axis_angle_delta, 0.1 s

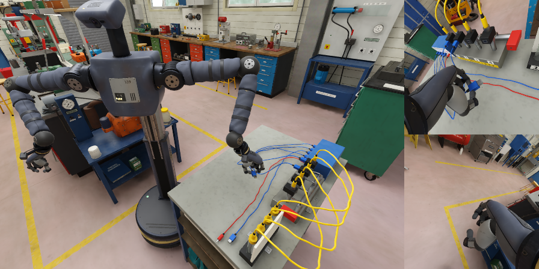R 291 -481 122, 11 3 -99, -4 -100 -4, 17, tips 17 25 106, 17 69 108, 6 43 74, -10 40 66, -21 40 59. L 279 588 120, 6 -6 -100, 16 -98 6, 4, tips 19 -34 107, 18 -63 108, 6 -45 63, -10 -43 56, -22 -41 51. Base. Camera 901 412 807, -81 -7 -59, -6 100 -4

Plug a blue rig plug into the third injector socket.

right position: 0.0 0.0 0.0; thumb: 0.0 0.0 0.0; index: 0.0 0.0 0.0; middle: 0.0 0.0 0.0; ring: 0.0 0.0 0.0; little: 0.0 0.0 0.0
left position: -1.3 5.4 1.3; rotation: 0.18 -0.03 0.98 13.7; gripper: 0.0; thumb: 0.4 -3.0 -2.4; index: 0.8 3.3 -2.8; middle: 0.0 0.0 0.0; ring: 0.0 0.0 0.0; little: 0.0 0.0 0.0
